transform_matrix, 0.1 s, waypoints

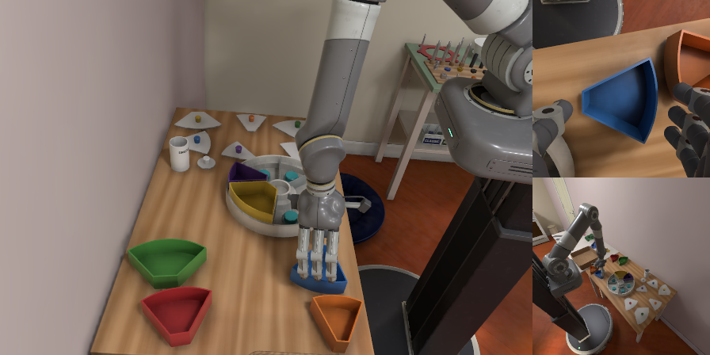R 377 205 87, -19 10 -98, 13 99 7, 117, tips 0 -71 176, 30 69 178, 0 69 178, -30 69 178. Camera 493 829 812, 4 -76 -65, -99 -13 9
matrix: -0.973 0.129 -0.190 0.377 0.112 0.989 0.097 0.205 0.200 0.074 -0.977 0.087; gripper: 0.117; thumb: 0.000 -0.071 0.176; index: 0.030 0.069 0.178; middle: 0.000 0.069 0.178; ring: -0.030 0.069 0.178

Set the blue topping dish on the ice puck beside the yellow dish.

matrix: -0.972 0.131 -0.194 0.374 0.112 0.988 0.103 0.208 0.205 0.078 -0.976 0.087; thumb: 0.000 -0.072 0.176; index: 0.030 0.070 0.178; ring: -0.030 0.070 0.178
